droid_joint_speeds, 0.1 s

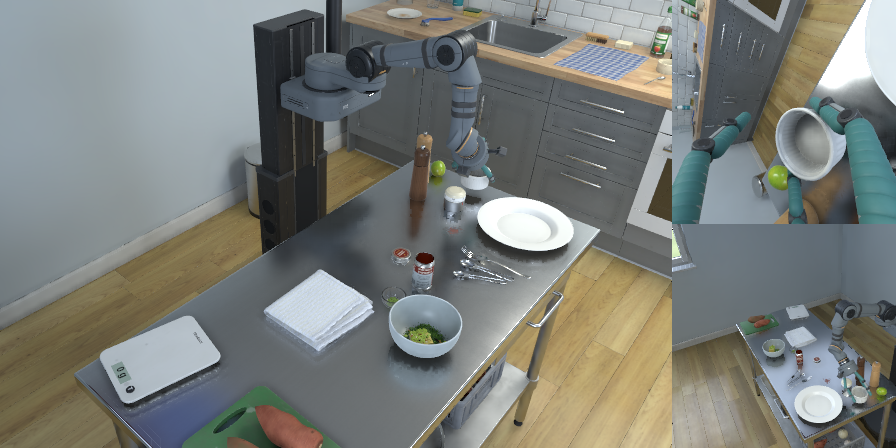R joints -1 1 63 112 61 58 21, 508 226 75, -13 74 -66, 91 -18 -38, 102. Torso joints 924. Base. Camera 1238 -1335 1009, -53 63 -57, 76 65 1

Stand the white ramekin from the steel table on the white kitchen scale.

[0.26, 0.19, -0.53, 0.44, -0.04, 0.01, 0.11, 0.30, -0.001, 0.000, 0.000, 0.00]
